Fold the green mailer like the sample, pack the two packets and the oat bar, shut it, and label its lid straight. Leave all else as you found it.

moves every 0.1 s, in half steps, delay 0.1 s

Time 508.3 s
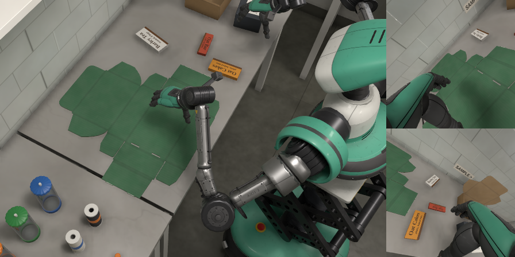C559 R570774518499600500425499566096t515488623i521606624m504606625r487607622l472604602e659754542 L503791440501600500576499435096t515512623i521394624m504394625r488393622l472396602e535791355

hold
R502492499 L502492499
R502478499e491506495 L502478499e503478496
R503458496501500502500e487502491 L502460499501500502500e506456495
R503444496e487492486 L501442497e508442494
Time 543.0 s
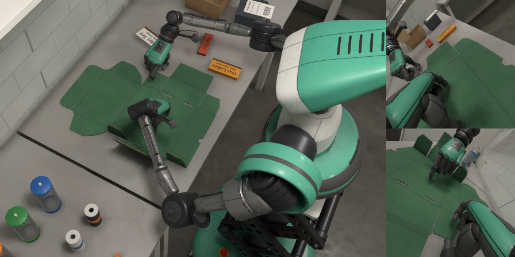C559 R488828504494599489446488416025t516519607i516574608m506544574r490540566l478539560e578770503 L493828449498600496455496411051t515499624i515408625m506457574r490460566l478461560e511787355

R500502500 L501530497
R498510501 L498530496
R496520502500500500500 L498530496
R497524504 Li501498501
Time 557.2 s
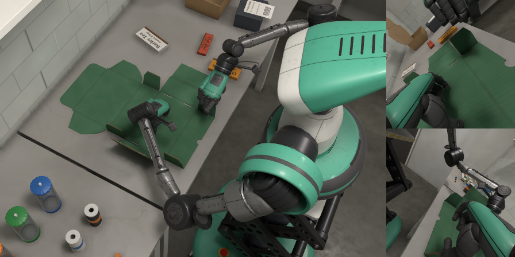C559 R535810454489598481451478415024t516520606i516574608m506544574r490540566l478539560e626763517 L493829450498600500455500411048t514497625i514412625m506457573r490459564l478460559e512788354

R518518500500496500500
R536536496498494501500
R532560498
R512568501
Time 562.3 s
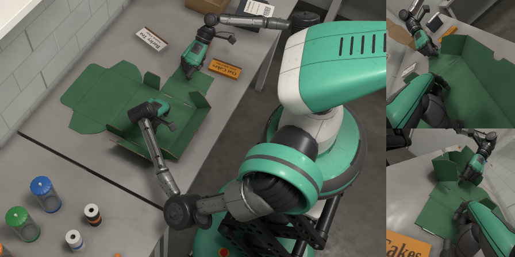C559 R522832508493599491447489416026t517518607i516574608m506544574r490540566l478539560e613770515 L493829450498600500455500411048t514498625i514412625m506457573r490459564l478460559e512788354

R493468490495500503500t501503499
R491466486495500503500
R489468481495500503500t500504498
R488470479492500502500t501505498
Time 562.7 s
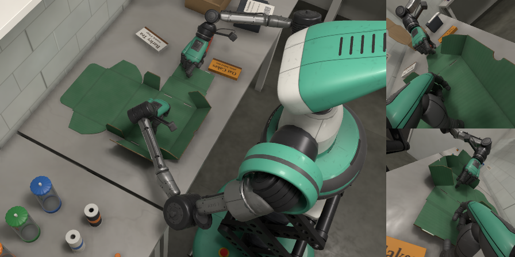C559 R521826508492599489447486416027t517517608i516574608m506544574r490540566l478539560e614768515 L493829450498600500455500411048t514498625i514412625m506457573r490459564l478460559e512788354

R486472476492500502500t501506498
R484474472t501506498
R485480474495500503500t501506498
R489486483t501507498
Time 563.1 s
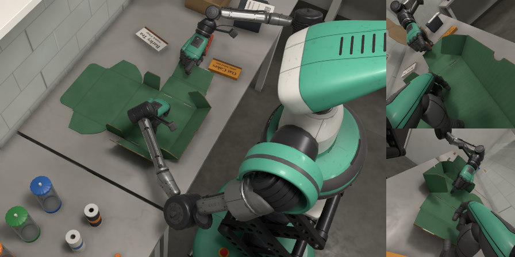C559 R520819505490598486447483417027t517517607i516574608m506544574r490540566l478539560e614767516 L493829450498600500455500411048t514498625i514413625m506457573r490459564l478460559e512788354

R502504504t501506498
R515526531496498500500t502505498e507498501
R521546543t502503499
R516558537496500502500t499497501
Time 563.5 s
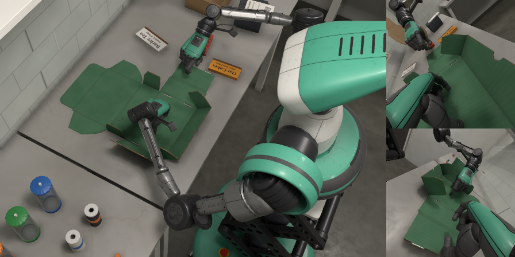C559 R520820505489598484448481417021t518523605i516574608m506544574r490540566l478539560e615767516 L493829450498600500455499411048t514497625i514411625m506457573r490459564l478460559e512788354

R504558513t498496502
R496542495t498496502
R488522484
R483508475
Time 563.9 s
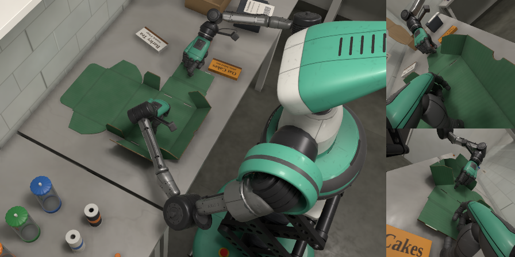C559 R523830509488598482448479417024t517520606i516574608m506544574r490540566l478539560e614770514 L493829450498600500455500411048t514497625i514411625m506457573r490459564l478460559e512788354

R484486472495500503500
R490454474481500511500
R492428479471500518500
R490418474468500520500
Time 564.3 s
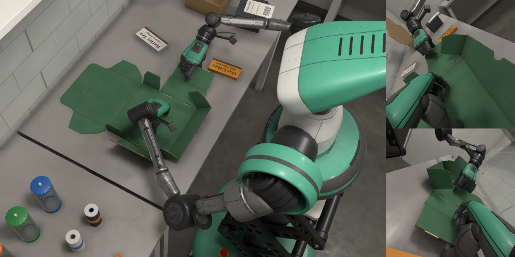C559 R520827504485596478449473419025t516519607i516574608m506544574r490540566l478539560e614771514 L493829450499600500455500411048t514497625i514412625m506457573r490459564l478460559e512788354

R481418465470500517500e510494502
R474420455476500514500
R467428445483500511500
R462438436489500505500t500501499
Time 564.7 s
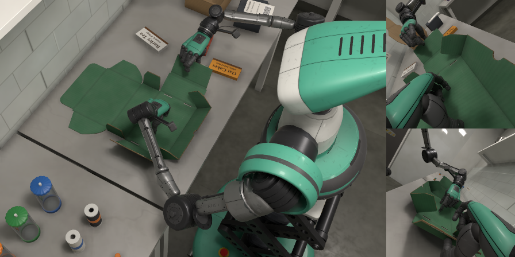C559 R517810496474588460453452426025t516519607i516574608m506544574r490540566l478539560e617770514 L493829450499600500455500411048t514497625i514412625m506457573r490459564l478460559e512788354

R456450428493500503500
R453464421495500503500
R452480414493500503500t501501500e469516491
R451492413491500504500e464522486
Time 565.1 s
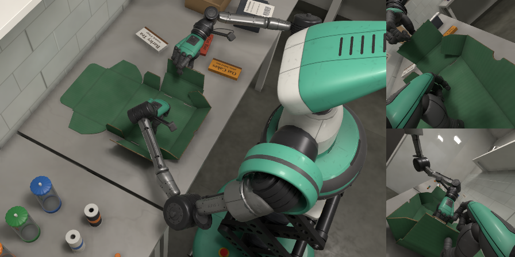C559 R509799482471584455455446429024t516519606i516574608m506544574r490540566l478539560e613771514 L493829450498600500455500411048t514497625i514412625m506457573r490459564l478460559e512788354

R452508414488500508500e465532477
R451522417485500510500e464544466
R469518450e478526477
R502496508504502498500
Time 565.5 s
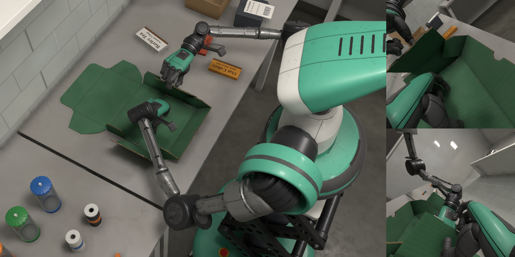C559 R500799464467579449458439433024t517520606i516574608m506544574r490540566l478539560e605777509 L493829450498600500455499411048t514497625i514412625m506457573r490459564l478460559e512788354

R528474562515502490500
R539474581521500488500t499499500
R540480583518500487500
R539486581518500487500
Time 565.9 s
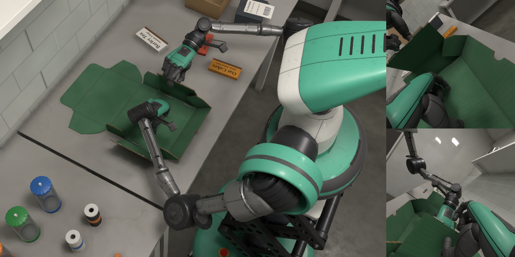C559 R503796471470584454455445429024t517520606i516574608m506544574r490540566l478539560e608773512 L493829450498600500455499411048t514497625i514412625m506457573r490459564l478460559e512788354

R532478571520500486500
R520462550523500484500
R487464533522500485500
R441486531515500490500e431486500
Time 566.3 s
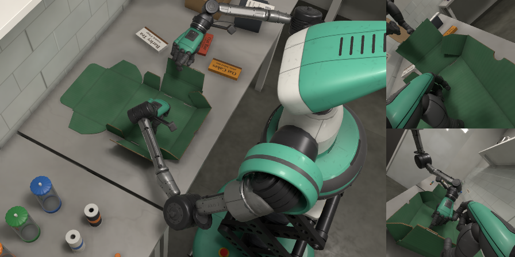C559 R511791484478592467451460423025t516519606i516574608m506544574r490540566l478539560e612765517 L493829450498600500455500411048t514498625i514412625m506457573r490459564l478460559e512788354

R407508532510502493500
R395518535508504494500
R398526527509504500500
R403538516512502507500
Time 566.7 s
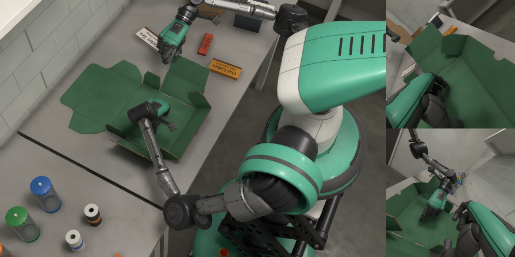C559 R497791491484595475447470420025t516519606i516574608m506544574r490540566l478539560e596763515 L493829450498600500455500411048t514497625i514412625m506457573r490459564l478460559e512788354

R409554504516502515500
R412564498519502520500
R415572494518502524500
R416572492519502526500
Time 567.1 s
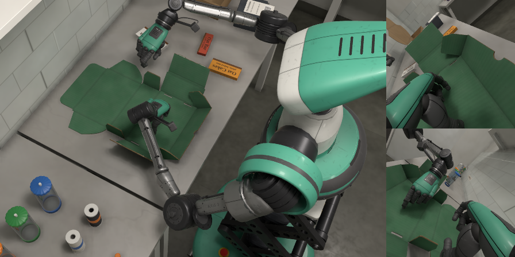C559 R479799492476596484449474418025t516519606i516574608m506544574r490540566l478539560e581765508 L493829450498600500455500411048t514497625i514412625m506457573r490459564l478460559e512788354

R434558492517502521500
R462534496
hold
hold
